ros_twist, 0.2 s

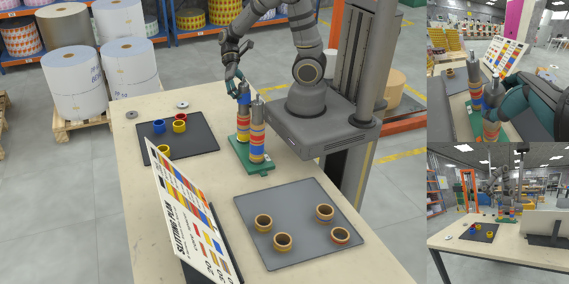R 266 -81 1004, -34 53 -77, 84 54 0, 42, tips 13 10 104, 18 64 105, 3 65 105. Base. Camera 740 984 1646, -25 -77 -59, -93 35 -5

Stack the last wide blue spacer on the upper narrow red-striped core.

twist: {linear: {x: -0.001, y: 0.000, z: -0.125}, angular: {x: 0.00, y: 0.00, z: 0.00}}
gripper: {position: 0.027}
thumb: {thumb_x: 0.000, thumb_y: 0.000, thumb_z: 0.000}
index: {index_x: 0.000, index_y: 0.000, index_z: 0.000}
middle: {middle_x: 0.000, middle_y: 0.000, middle_z: 0.000}
cmd_vel: {linear: {x: 0.000, y: 0.000}, angular: {z: 0.00}}
